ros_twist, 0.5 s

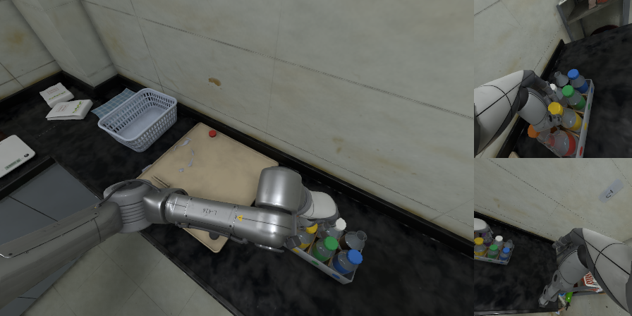R 631 -151 1207, 0 0 -100, 100 0 0, 104, tips 9 -10 133, 25 112 135, 7 113 135, -11 113 131. L 708 120 918, 1 -2 -100, -90 43 -2, 26, tips 15 -28 134, 25 -69 135, 7 -71 135, -11 -47 60. Base. Camera 451 71 1470, 33 50 -80, 81 -58 -3

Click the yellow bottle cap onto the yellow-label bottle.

right_twist: {linear: {x: 0.000, y: 0.000, z: 0.000}, angular: {x: 0.00, y: 0.00, z: 0.00}}
right_gripper: {position: 0.104}
right_thumb: {thumb_x: 0.000, thumb_y: 0.000, thumb_z: 0.000}
right_index: {index_x: 0.000, index_y: 0.000, index_z: 0.000}
right_middle: {middle_x: 0.000, middle_y: 0.000, middle_z: 0.000}
right_ring: {ring_x: 0.000, ring_y: 0.000, ring_z: 0.000}
left_twist: {linear: {x: -0.001, y: 0.002, z: -0.002}, angular: {x: 0.00, y: 0.00, z: 0.00}}
left_gripper: {position: 0.011}
left_thumb: {thumb_x: 0.000, thumb_y: 0.000, thumb_z: 0.000}
left_index: {index_x: 0.000, index_y: 0.000, index_z: 0.000}
left_middle: {middle_x: 0.000, middle_y: 0.000, middle_z: 0.000}
left_ring: {ring_x: 0.000, ring_y: 0.000, ring_z: 0.000}
cmd_vel: {linear: {x: 0.000, y: 0.000}, angular: {z: 0.000}}
